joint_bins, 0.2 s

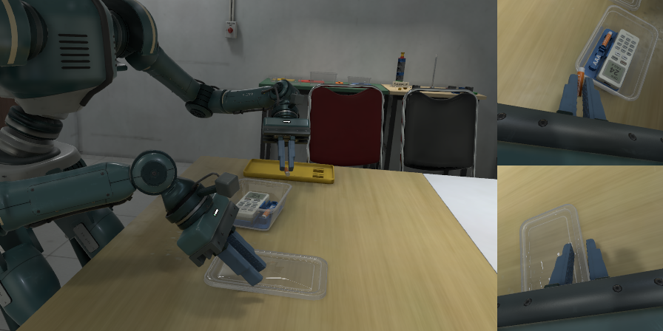R joints 21 38 -30 105 -149 59 33, 551 -215 790, 67 22 -70, 12 -97 -19, 19. L joints 27 48 -26 98 -93 71 -49, 490 211 838, 24 -67 -70, -94 -33 0, 9. Torso joints 340. Base. Camera 727 -808 1123, -30 92 -27, 95 32 4

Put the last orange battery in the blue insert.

128 128 128 128 128 128 128 45 143 115 116 117 133 144 108 16 128 128 128 128
